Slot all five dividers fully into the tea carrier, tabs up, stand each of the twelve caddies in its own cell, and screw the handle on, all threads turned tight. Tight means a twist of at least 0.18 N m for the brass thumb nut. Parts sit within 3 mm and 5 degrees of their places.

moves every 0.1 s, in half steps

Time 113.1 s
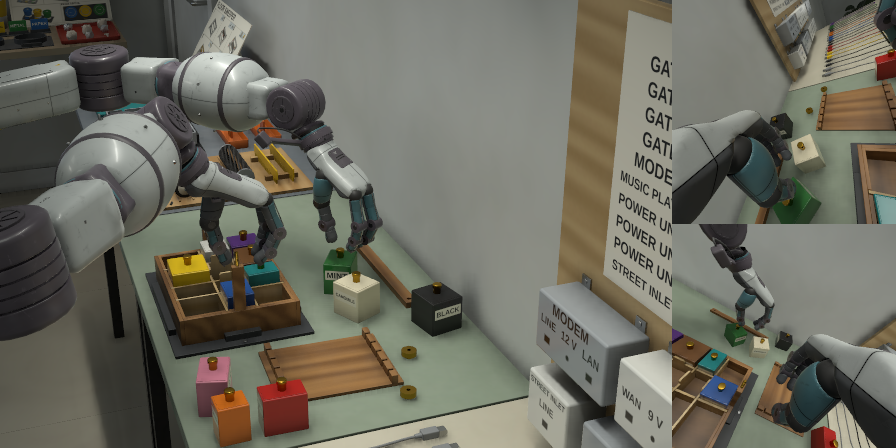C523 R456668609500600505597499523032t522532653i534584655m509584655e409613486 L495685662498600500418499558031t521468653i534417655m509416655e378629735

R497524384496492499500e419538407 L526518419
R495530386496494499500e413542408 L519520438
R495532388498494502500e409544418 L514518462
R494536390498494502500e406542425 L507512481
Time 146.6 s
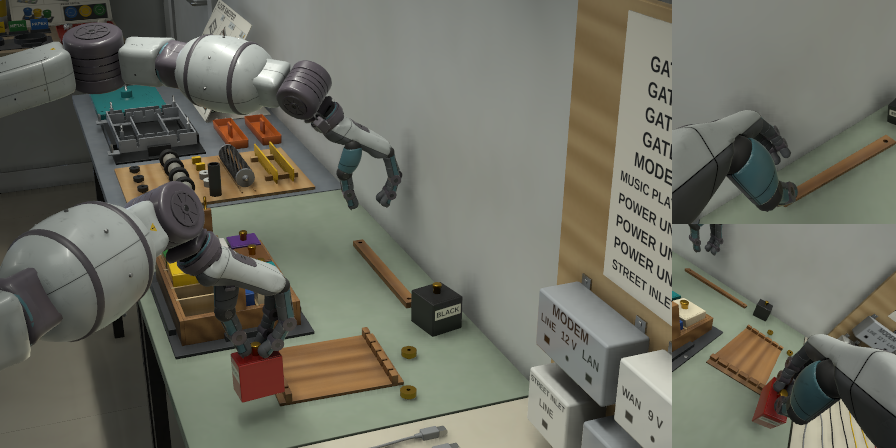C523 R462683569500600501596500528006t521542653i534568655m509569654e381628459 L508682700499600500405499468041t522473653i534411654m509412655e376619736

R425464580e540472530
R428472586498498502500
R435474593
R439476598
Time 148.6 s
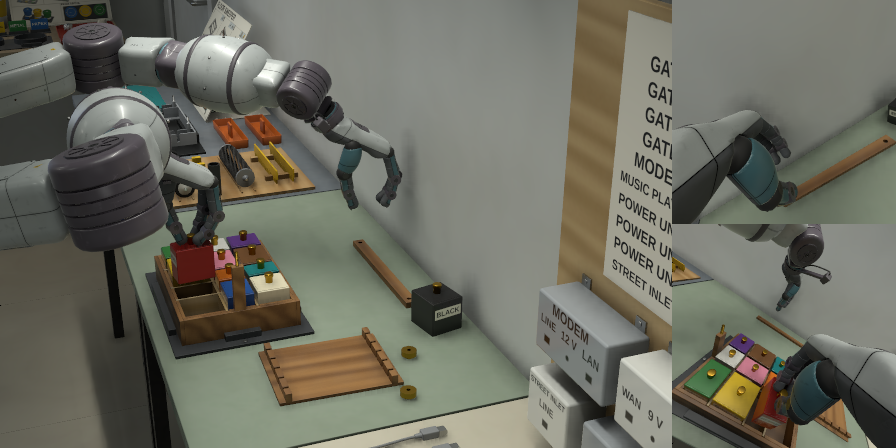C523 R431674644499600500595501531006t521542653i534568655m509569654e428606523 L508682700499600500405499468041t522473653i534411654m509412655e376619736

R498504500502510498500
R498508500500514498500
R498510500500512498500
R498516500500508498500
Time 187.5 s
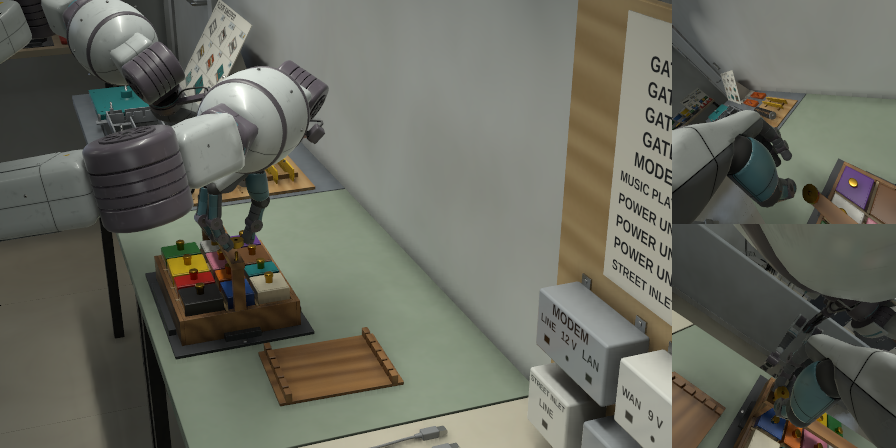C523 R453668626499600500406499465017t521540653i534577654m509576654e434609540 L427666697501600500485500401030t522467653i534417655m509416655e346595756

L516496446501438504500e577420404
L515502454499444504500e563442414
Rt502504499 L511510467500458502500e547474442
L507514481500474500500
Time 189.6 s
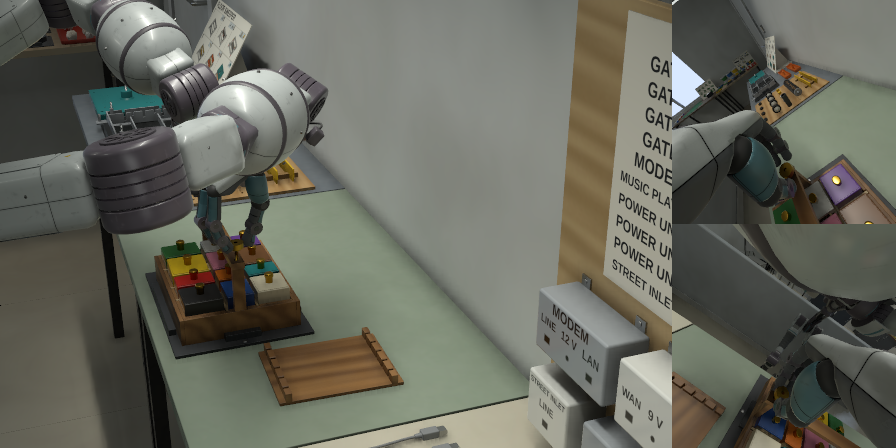C523 R453669626499600499406499466017t522540653i534578654m509576654e434609540 L430671688499600500525501403030t522467653i534417655m509416655e363586738

R500508500
R500508500
R500508500
R500508500
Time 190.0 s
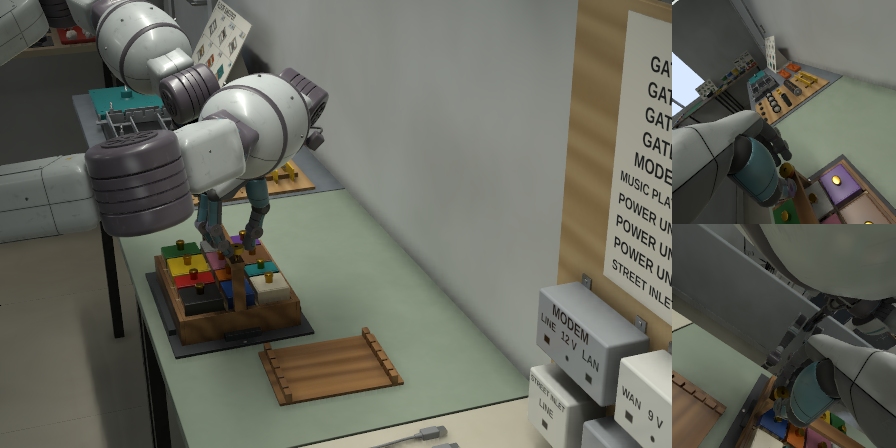C523 R453671626499600499406499466017t522540653i534578654m509576654e434610541 L430671688499600500525501403030t522467653i534417655m509416655e363586738

R500508500
R500506500
hold
hold
hold
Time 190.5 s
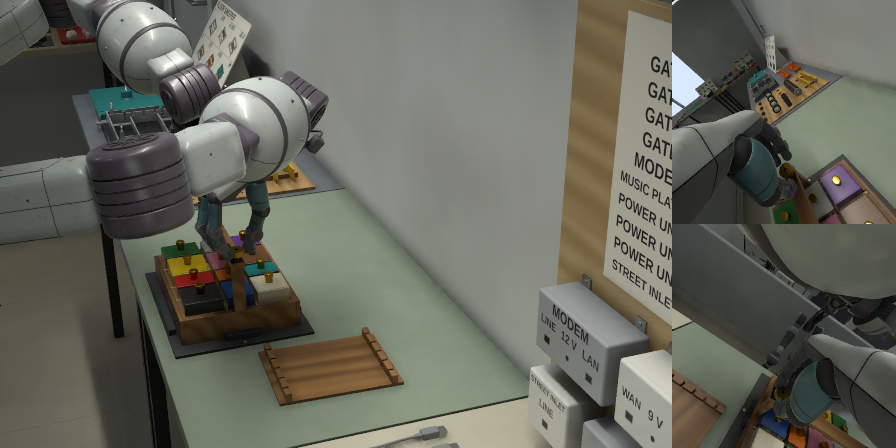C523 R453672626499600499406499466017t522540653i534578654m509576654e434611540 L430671688499600500525501403030t522467653i534417655m509416655e363586738

R500500500500502498500t501502499i499498499 L500500500500502500500t500499500i500501500m500502500
R500500500500504500500t499500500i500500501
Rt500499500i500501500m500501500 L500500500500502500500m500501500
Rt500499500 L500498500
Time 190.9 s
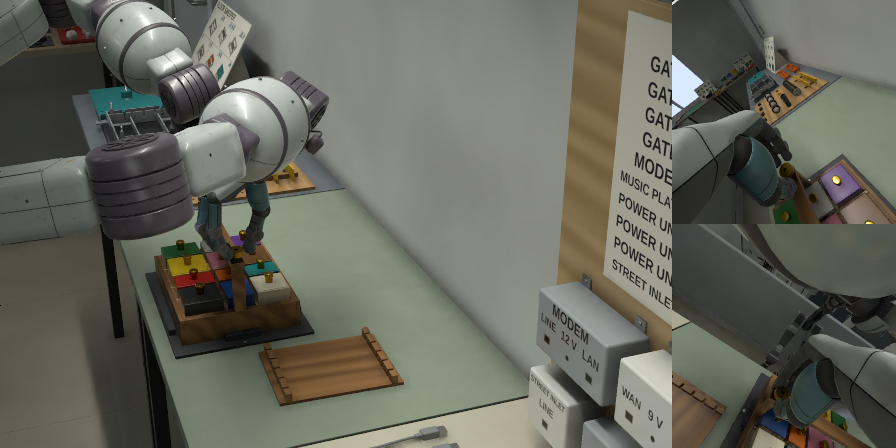C523 R453672626499600499405499468018t522539653i534579655m509576654e434611540 L430671688499600500524501403028t522467653i534418655m509418655e362586738

R500498500t500499500i500501499m500502500
Rt500499500i500502500m500502500
R500496498t500497500i500504500m500504500 L500500500500498500500
R498498498500498500500i500502500m500503500 L500502500500496500500
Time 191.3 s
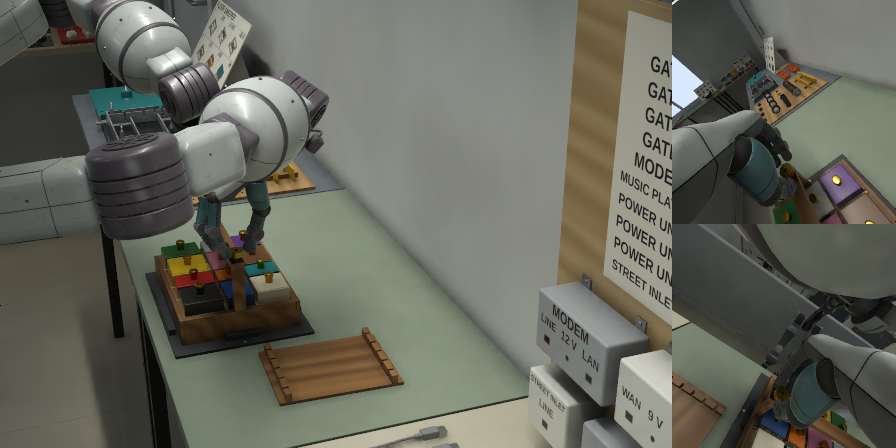C523 R453672626499600499405499468022t521537653i534581654m509579654e434611540 L430671688499600500524501403028t522466653i534418655m509418655e362586738

Rt500497500m500503500
R500500500500498500500
R500502500t500498500 L500502500
R500504500500498500500
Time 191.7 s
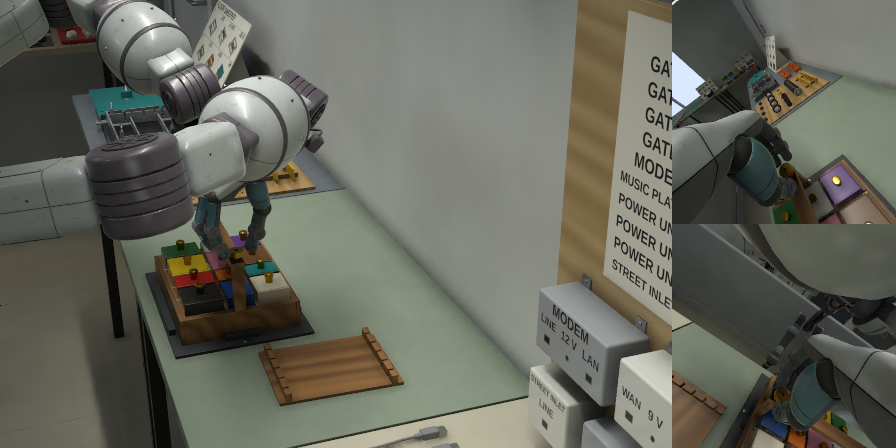C523 R452672626499600499406499467027t521535653i534582654m509582654e434611540 L430671688499600500526501403028t522466653i534418655m509418655e363586738

L500502500
hold
hold
hold
R500500500500502498500t500503500i500497500m500498500 L500502500500502500500t500496500i500504500m500504500
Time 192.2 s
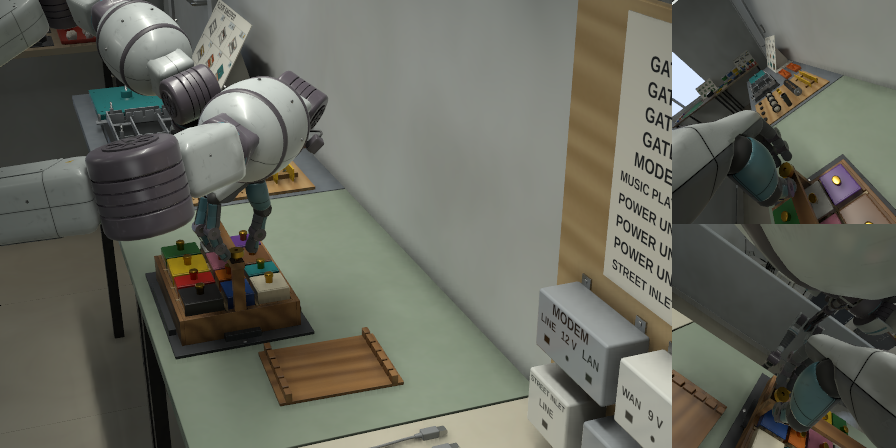C523 R452672626499600499406499466028t521534653i534582654m509582654e434611540 L430672688499600500525501403028t522466653i534418655m509418655e363586738

R500500500500506498500t500504500i500496500m500496500e497492493 Lt500495500i500505500m500505500
Ri500496500 L500502502500502498500t500495500i500505500m500505500
R500500500502504500500t500503500i500497500m500496500 L500500500500504498500t500497499i500501499m500501499
R500502500t500499500i499500500m500501500 L500500500500504500500t500495498i499503499m500502499
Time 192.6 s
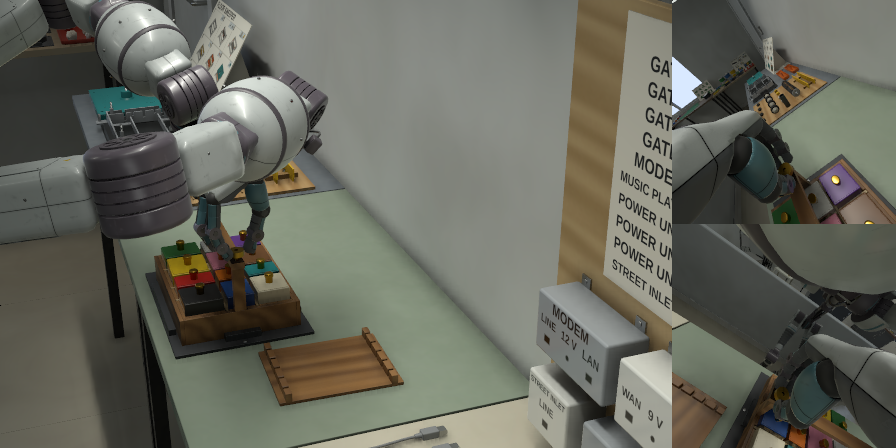C523 R452672626500600500405500470019t521538653i534577654m509578654e434611539 L430672688500600500523501403019t522462653i534422654m509422654e362586738

R500502500500506500500t500503500i499499500m500499500 L500500500500506500500t500491497i499504498m500504498
R500500500500514500500t501507498i499497499m499498499 L500500500500514500500t500490498i499505499
R500498498500526500500t501508498m499496499 L498498500500526500500e484492510
R500498498500552500500t500503499i500498499m500499499e492502460 L498498500500552500500t500494498i500503499
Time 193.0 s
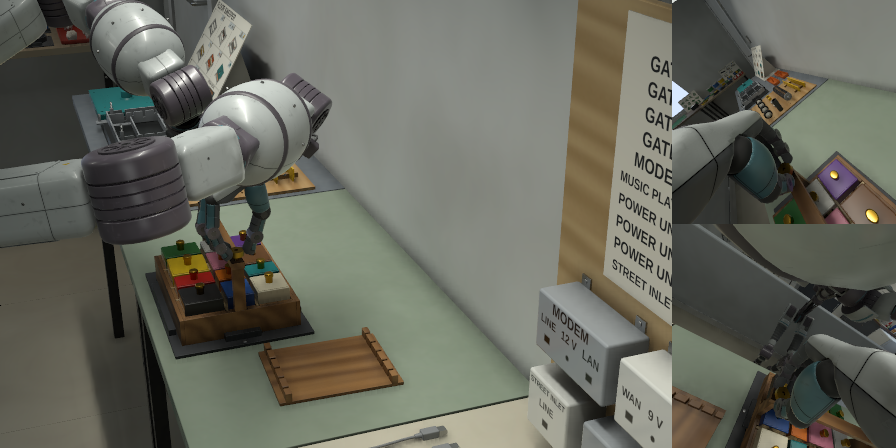C523 R453672626500600499401500485017t521540652i533577654m509577654e433611537 L430672688499600500507500400016t522460653i533424654m509423654e361586739

R498498498500580500500t501503499i500497499e483496435 L498498500500580500500t500496499i500502500m500502500
R498498498502598500500t501504499m500499500 L498498502498598500500t500494498i499503499m500502499
R498500498504606501500t501506499m500498500e467498398 L498498502498606500500t500493498m500503498e414518574
R498500498504608501500t502507498i499496499m500497499 L498500502498608498500t501492498i499504499m500504498e404524577
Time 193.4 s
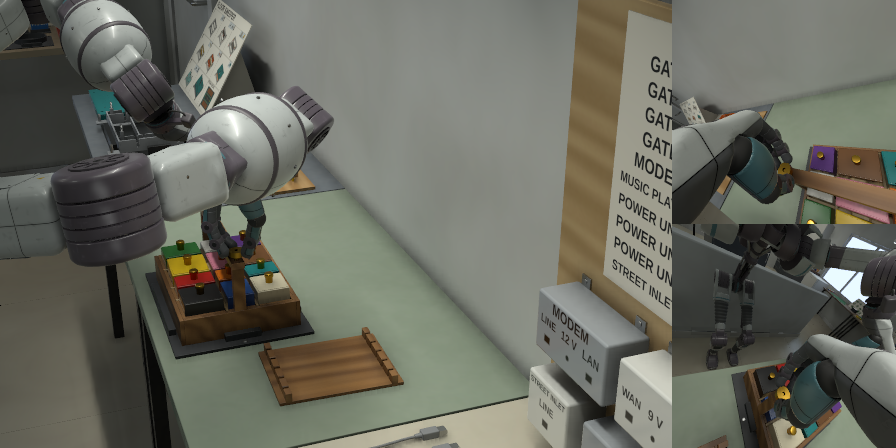C523 R453673626500600498416501555017t521540652i534577654m509577654e429610520 L430672688498600501438499421016t522460653i533424654m509423653e347587751

R498498498504608501500 L498498502498606498500
R498498500504602501500t502508498i499495499m500496499e449482405 L498498502498602498500e403544570
R498500500504594501500 L498500502496594497500t500492498
R496498499504584499500e455464439 L498498502496584497500e426540546
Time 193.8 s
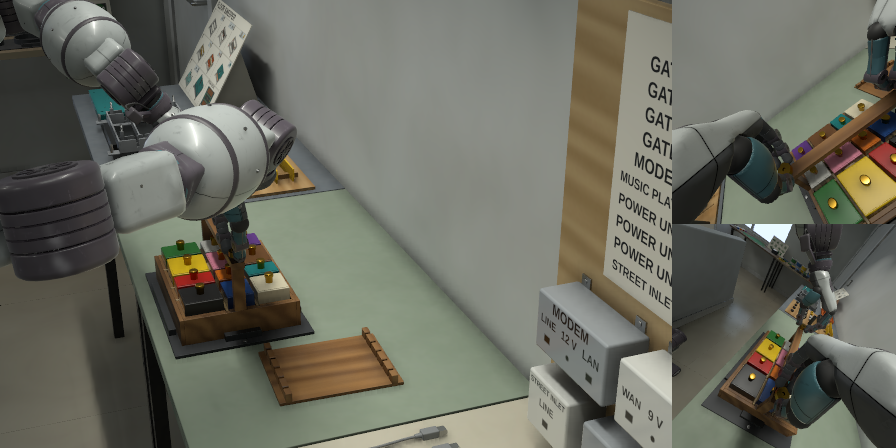C523 R452673626499600498475501597016t521540652i534576654m509576654e419606502 L429672688498600501401499483016t522459652i533423654m509423654e328594765

R498498500504578499500t502509498 L500498502496578499500
R498498500502570498500e464448472 L500498502496570499500
R498500500502564498500 L500498502496564499500e471528518
R498498500502560498500 L500498502496560499500
